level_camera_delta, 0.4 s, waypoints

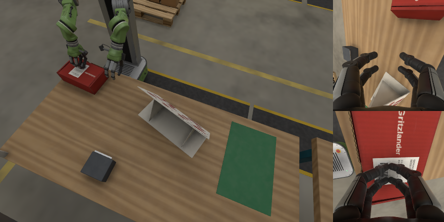R -525 818 732, -8 98 -19, -38 -21 -90, 0, tips 18 -5 145, 18 7 146, -18 6 146, -18 -7 145. L -268 718 588, -26 86 -43, 21 49 85, 48, tips 19 32 147, 18 -32 147, -18 -32 147, -18 32 147. Base. Camera 1716, 4 89 45, 100 -4 0

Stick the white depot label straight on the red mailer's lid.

R505511513501500500500t500512494i500481490m500478490r500518491 L500501499500500500499t500500500i500501500m500500500r500500500 B500500500
